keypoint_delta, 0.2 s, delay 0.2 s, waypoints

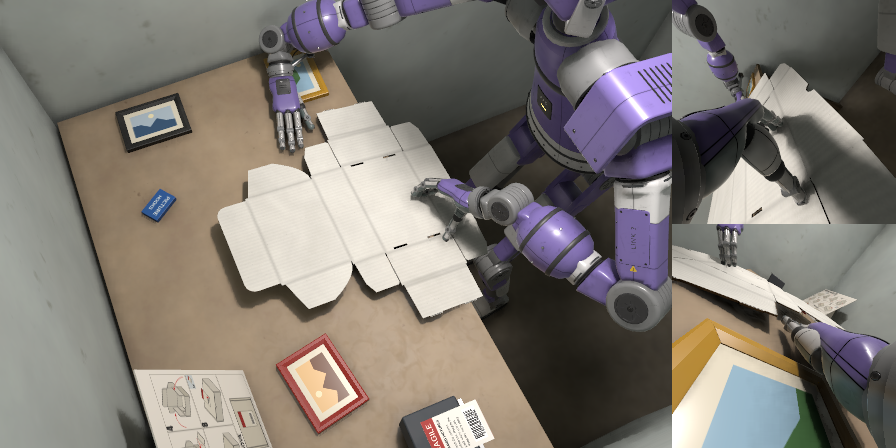R -108 1334 921, 5 93 -37, 13 -37 -92, 28, tips 56 104 75, 26 141 100, 5 154 102, -18 145 97. L 221 1283 661, -47 87 -17, 39 3 -92, 96, tips 13 13 122, 20 -106 124, 4 -107 126, -13 -107 122. Base. Camera 2092, 0 90 44, 100 0 0

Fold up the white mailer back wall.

R509501462t500500500i500503497m500500500r500501499 L500503499499500500500500500t503498501i501500500m500501499 B500501500
